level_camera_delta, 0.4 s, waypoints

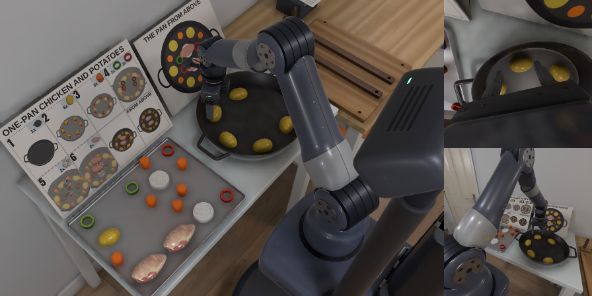R -15 1156 934, -1 100 0, 22 0 98, 67. Base. Camera 2072, 1 83 56, 100 -1 0

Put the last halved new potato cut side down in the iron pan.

R457462434500485500489 B500500500
